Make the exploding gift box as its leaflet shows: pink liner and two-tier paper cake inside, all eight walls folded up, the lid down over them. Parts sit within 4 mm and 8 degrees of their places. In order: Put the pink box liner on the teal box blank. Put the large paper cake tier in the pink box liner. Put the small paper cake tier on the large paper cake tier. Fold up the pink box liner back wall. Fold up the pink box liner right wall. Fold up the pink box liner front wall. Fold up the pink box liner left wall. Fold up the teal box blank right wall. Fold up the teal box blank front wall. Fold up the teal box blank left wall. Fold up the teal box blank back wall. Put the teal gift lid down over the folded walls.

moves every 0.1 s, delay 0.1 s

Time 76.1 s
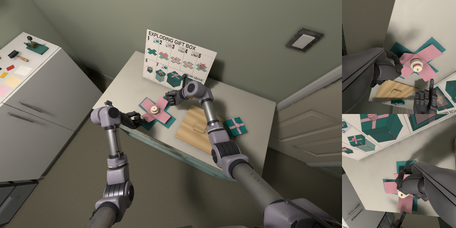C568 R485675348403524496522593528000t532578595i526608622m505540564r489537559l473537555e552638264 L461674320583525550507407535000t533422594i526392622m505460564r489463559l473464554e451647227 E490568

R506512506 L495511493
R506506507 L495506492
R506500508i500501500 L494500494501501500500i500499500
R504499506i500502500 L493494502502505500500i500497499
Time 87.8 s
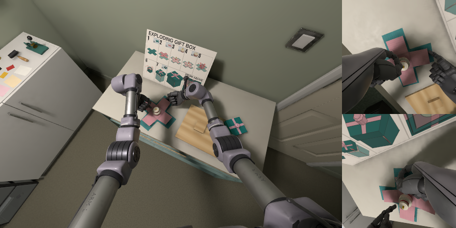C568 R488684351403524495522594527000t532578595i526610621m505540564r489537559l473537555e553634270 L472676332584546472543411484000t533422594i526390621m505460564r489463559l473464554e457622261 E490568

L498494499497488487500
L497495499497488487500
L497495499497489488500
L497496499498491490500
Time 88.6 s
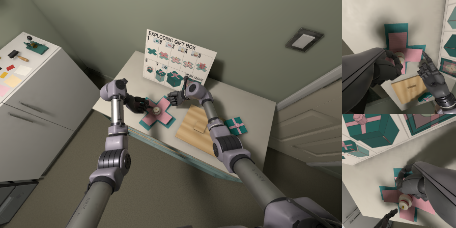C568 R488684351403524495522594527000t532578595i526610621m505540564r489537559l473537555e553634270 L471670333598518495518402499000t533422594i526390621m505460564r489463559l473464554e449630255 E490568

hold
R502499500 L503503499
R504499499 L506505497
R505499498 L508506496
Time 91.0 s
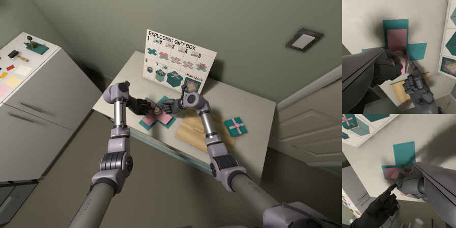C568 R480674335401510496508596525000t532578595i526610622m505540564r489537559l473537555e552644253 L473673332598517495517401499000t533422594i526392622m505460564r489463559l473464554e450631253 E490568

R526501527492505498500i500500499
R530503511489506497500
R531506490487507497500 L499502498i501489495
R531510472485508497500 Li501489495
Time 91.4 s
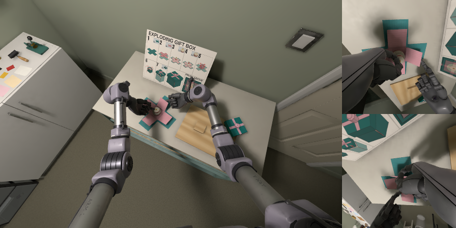C568 R491674344401512501512598514000t532578595i526609621m505540564r489537559l473537555e558640261 L473673332598517495517401499000t533422594i526391621m505460564r489463559l473464554e450631253 E490568

R528510466485508497500 L500502498
R519510465486508497500
R508510466485507497500 Li501489495
R493510469486507498500 Li501489496
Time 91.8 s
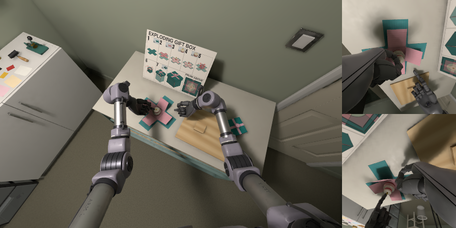C568 R502678332402518510517598491000t532578595i526610621m505540564r489537559l473537555e566645251 L474673332598517495517401498000t533422594i526390621m505460564r489463559l473464554e450631253 E490568

R483508472487507498500
R478507477491505498500
R480504485495502499500
R482501498 Li501488494
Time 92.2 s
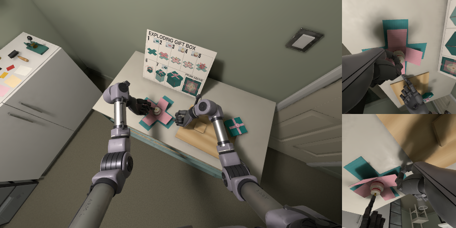C568 R497682321404524516519594472000t532578595i526610621m505540564r489537559l473537555e563649242 L474673332598517495517402498000t533422594i526391622m505460564r489463559l473464554e450631253 E490568

R484500507 Li501489495
R487496510 Li501488494
R492493507
R494488505500500502500
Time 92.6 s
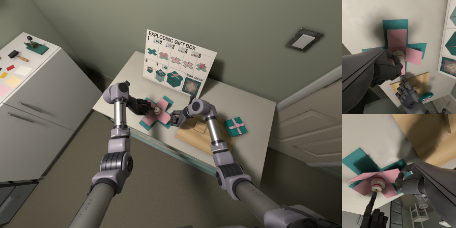C568 R491682322404524516519594471000t532578595i526610621m505540564r489537559l473537555e557648244 L474673332598517495517402498000t533422594i526390622m505460564r489463559l473464554e450631253 E490568

R493484507501500505500
R491483509501500506500
R488485511501500506500i500499501
R486488513501500506500
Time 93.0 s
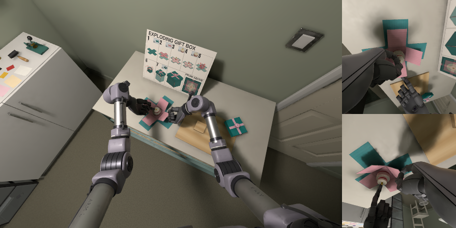C568 R488676325403519516514595472000t532578595i526610621m505540564r489537559l473537555e556647247 L474673331598517495517402498000t533422594i526390622m505460564r489463559l473464554e450631253 E490568

R486493513501500506500
R488497511501500505500
R491501508501500503500 Li501487493
R496501504
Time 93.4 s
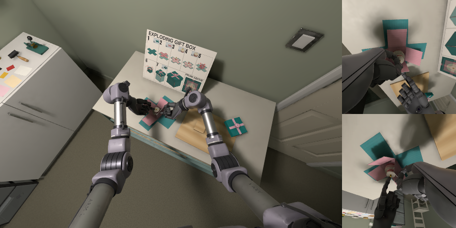C568 R482672330402511516506596473000t532578595i526610621m505540564r489537559l473537555e553645252 L474673332598517495517402498000t533422594i526390622m505460564r489463559l473464554e450631253 E490568

hold
R504500497 Li501488494
R507501495501499500500 Li501489495
R510501492i500501500 Li501488495
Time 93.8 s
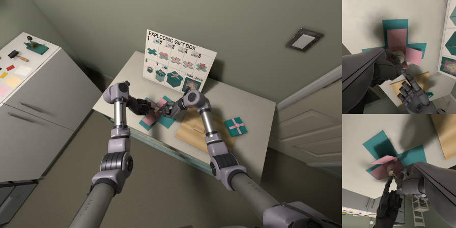C568 R481672331402510516505596473000t532578595i526610622m505540564r489537559l473537555e552644253 L474673332598517495517401498000t533422594i526390621m505460564r489463559l473464554e450631253 E490568

R511501491501498499500
R514501489501498499500
R516502488502498499500 L500502498
R517501487502497499500 L502498498
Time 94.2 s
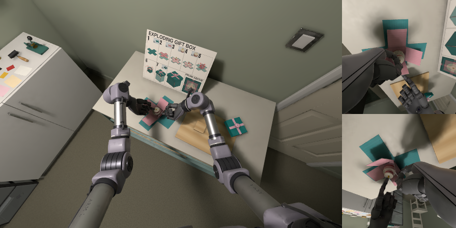C568 R486672328401510514507597475000t532578595i526611622m505540564r489537559l473537555e556646250 L474673332598517495517401498000t533422594i526390621m505460564r489463559l473464554e450631253 E490568

R517500488502497499500 L504493498
R517497493503496498500 L503487499
R515495498504495497500 L500485499i501493496
R511491504505494497500 L497487501i500504502
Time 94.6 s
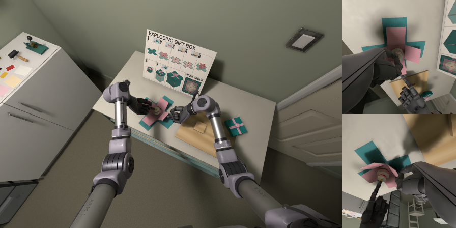C568 R493673323401512510510597479000t532578595i526611622m505540564r489537559l473537555e561647246 L475670331598517495517402499000t533422594i528380617m505460564r489463559l473464554e452632252 E490568

R509491508505494497500 L494491500500501500500i499510505
R506491510505493497500 L486497499i499510505
R502492510505493497500 L477502498i499507503
R496494511505494497500 L467506496498497500500
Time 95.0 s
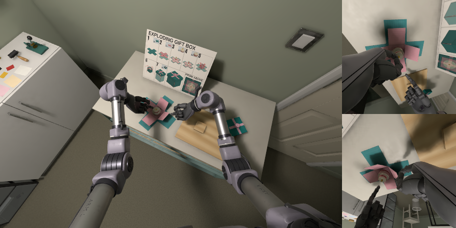C568 R497669326401516502515598487000t532578595i526611622m505540564r489537559l473537555e564646250 L472666331598518494518402499000t533422594i527387620m505460564r489463559l473464554e450632252 E490568

R491496511505494498500 L462509494497494500500
R486498510504495498500 L467512493496490500500
R483500509504496498500 L474514492494486500500
R482502507503496498500 L481514491493484500500
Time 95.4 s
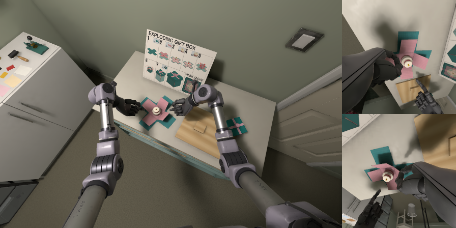C568 R494667330402519495519598495000t532578595i526611622m505540564r489537559l473537555e560643256 L458670329598518502518402504000t533422594i526389621m505460564r489463559l473464554e440633249 E490568

R481502506503497498500 L484514490493484500500
R481502505502498498500 L486514490493484500500
R482504502502498498500 L488514490494483500500
R482504501 L495514487494483500500
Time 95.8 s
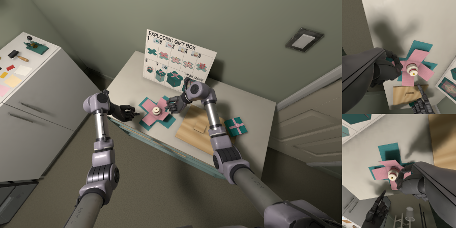C568 R486668332403522491522598500000t532578595i526611622m505540564r489537559l473537555e554641259 L451675326596519522515403517000t533422594i526389621m505460564r489463559l473464554e437639241 E490568

R483504500501499499500 L502512485494485500500
R490503499 L504507490495490500500
R497501500 L502502497
hold
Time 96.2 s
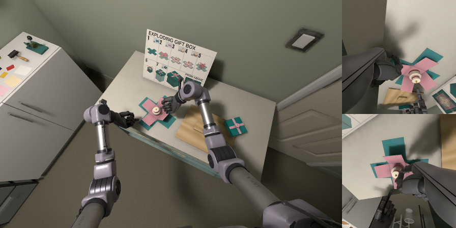C568 R480670332403523489523597502000t532578595i526611622m505540564r489537559l473537555e549640260 L450680321589522540511405528000t533422594i526389621m505460564r489463559l473464554e438644231 E490568

hold
R495502499 L510504490498494500500
R490503499500499500500 L520507482496489500500
R490503498 L525507480496490500500
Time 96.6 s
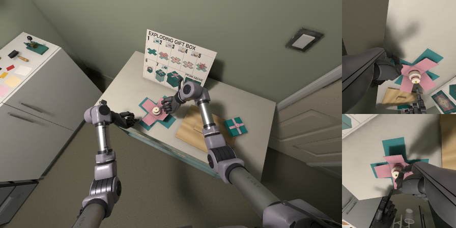C568 R479670332403524490523597502000t532578595i526611622m505540564r489537559l473537555e548640260 L451680321588522542510405530000t533422594i526389621m505460564r489463559l473464554e440645229 E490568

R492502500501499500500 L521503488498495500500
L512501496
hold
hold
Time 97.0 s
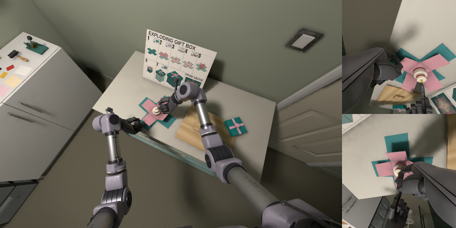C568 R476671332404524488523597503000t532578595i526611622m505540564r489537559l473537555e546640260 L459682315583524550507406534000t533422594i526389621m505460564r489463559l473464554e449649221 E490568

L500500500
hold
R500504501 L501500500
R500508501
R500509500
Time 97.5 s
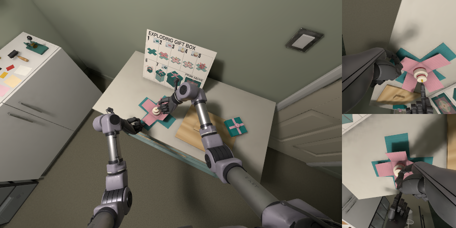C568 R476671332404524488523597503000t532578595i526611622m505540564r489537559l473537555e546640260 L460683315584524549507406534000t533422594i526389621m505460564r489463559l473464554e449649221 E490568

R501508500 L501499501
Ri500500499 L506499506
Ri500502499 L510499512
L510497512
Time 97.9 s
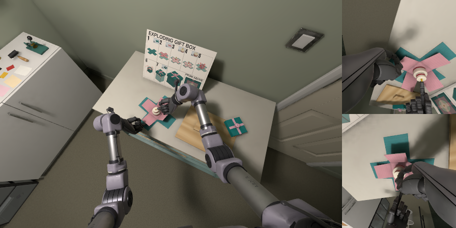C568 R476674332404524488523597503000t532578595i526606623m505540564r489537559l473537555e546640260 L460682316584524549507406534000t533422594i526389621m505460564r489463559l473464554e450648222 E490568

Ri501506498 L507493509
L505488507501500497500
R500500499i501507497 L505483508503500494500
Ri501508497 L505483509504500492500
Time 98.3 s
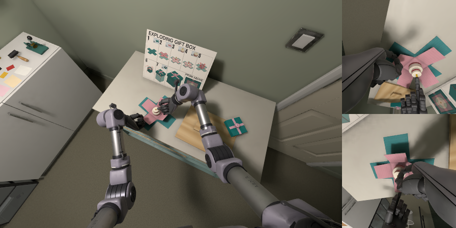C568 R476674332404524488523597503000t532578595i526606623m505540564r489537559l473537555e546640260 L464679321584522549505406533000t533422594i527389621m505460564r489463559l473464554e452647226 E490568

Ri501508497 L508485512505500492500
Ri501508497 L509489515505500492500i500502501
Ri501508497 L510494515505500492500
Ri501509496 L508498513504499493500
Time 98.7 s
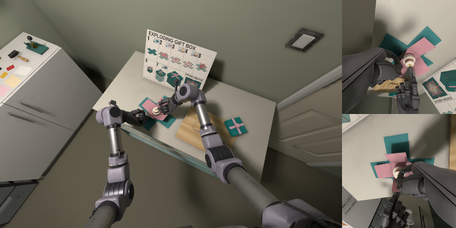C568 R476674332403524488523597503000t532578595i526607622m505540564r489537559l473537555e546640260 L467673325586510550495404527000t533422594i527389621m505460564r489463559l473464554e450646229 E490568

R501501499 L506500509503499495500
Ri501510496
Ri501509497 L500501499501501500500
L493501490502502502500i500501500
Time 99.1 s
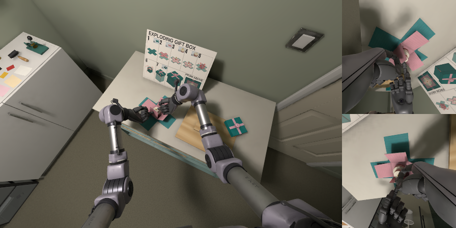C568 R476673332403523488523597503000t532578595i526609621m505540564r489537559l473537555e546640260 L469672330586501551488403523000t533422594i526390622m505460564r489463559l473464554e450645231 E490568

R501502499i501509496 L486502482503504504500
L478503474505506505500
L473503475507507507500i500499500
Ri501509496 L471506492510509508500
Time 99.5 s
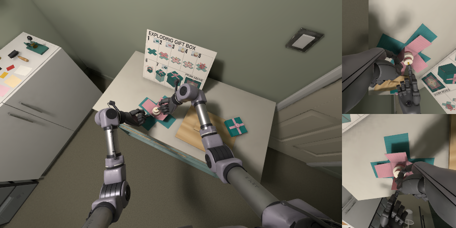C568 R476673332403523488523597504000t532578595i526609622m505540564r489537559l473537555e546640260 L464673323588503547494402519000t533422594i526391622m505460564r489463559l473464554e446647225 E490568

L473509516511510509500
Ri501510496 L473510532511511510500
L475511535511511511500
R501502499 L484511534511510511500
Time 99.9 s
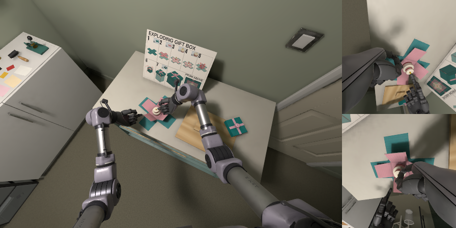C568 R476673332403523488523597504000t532578595i526609621m505540564r489537559l473537555e546640260 L453676326593509535508400504000t533422594i526390622m505460564r489463559l473464554e437644230 E490568

L495512532510510511500
L509512531510510511500
L519511529510509510500
L524509522507506507500
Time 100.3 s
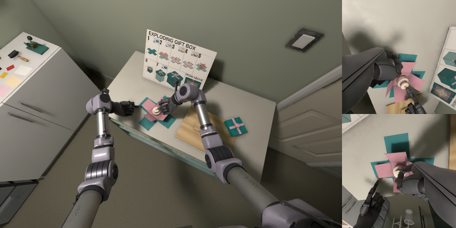C568 R476673332403523489523597504000t532578595i526610622m505540564r489537559l473537555e546640260 L449681339596519522522403487000t533422594i526390622m505460564r489463559l473464554e437635247 E490568

L523505515503503504500
L519502503501500502500
Ri501509495 L517500494
L513498489
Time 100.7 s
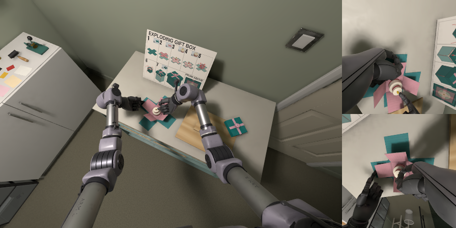C568 R476673332403523488523597504000t532578595i526610622m505540564r489537559l473537555e546640260 L458684345596524518527406479000t533422594i526390622m505460564r489463559l473464554e443631253 E490568

L509493492
Ri501508496 L507488493500500497500
Ri501510496 L507484491501501493500
L508483489502501491500
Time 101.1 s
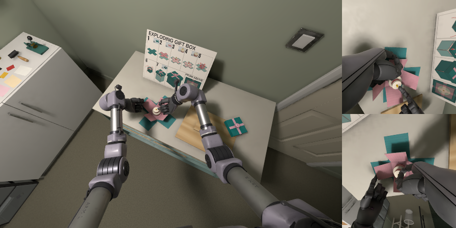C568 R476673332403523488523597504000t532578595i526610620m505540564r489537559l473537555e546640260 L462681342596523518527406479000t533422594i526390622m505460564r489463559l473464554e447635248 E490568

L510485486502500490500i500499499
Ri501508497 L513489485501500490500
L513494485501500491500
L512497487502500492500i500501500
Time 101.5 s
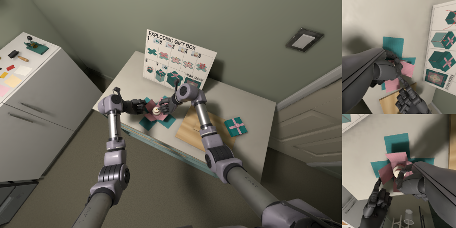C568 R476673332403523488523597504000t532578595i527611621m505540564r489537559l473537555e546640260 L466674337598510519515404477000t533422594i527389621m505460564r489463559l473464554e447640241 E490568

L509500489501501494500
L505501495501501496500
L501501499500500499500i500502501
L498501501
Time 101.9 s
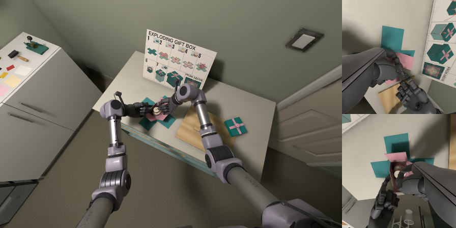C568 R476673332403523488523597504000t532578595i526610621m505540564r489537559l473537555e546640260 L470673333598502518506403475000t533422594i526390621m505460564r489463559l473464554e447642237 E490568

L496500503500500501500i500500501
L494500505500500502500i500499500
L493500505499500503500
L492501506499500503500
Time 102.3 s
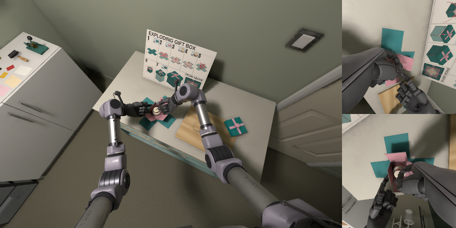C568 R476673332403523488523597504000t532578595i526610621m505540564r489537559l473537555e546640260 L469674334598503519508404475000t533422594i526390622m505460564r489463559l473464554e447642238 E490568

R500502499 L491501507499500503500
R498497499 L490500508500500503500
R496492498 L489501508499500504500
R497487499 L488501509499500504500
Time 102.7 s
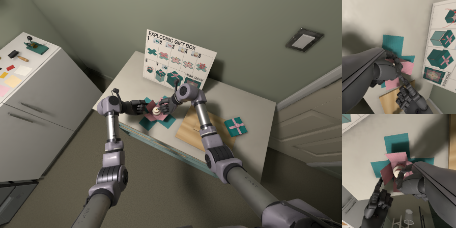C568 R476673332404524488523597504000t532578595i527612621m505540564r489537559l473537555e546640260 L465674337598507519512404476000t533422594i526390621m505460564r489463559l473464554e445639241 E490568

R499484500 L489501510499500504500
R502486501i499495502 L489501510500500504500
R506491500i499492503 L490502510500500504500
R515497501i499493503 L490504509499500504500
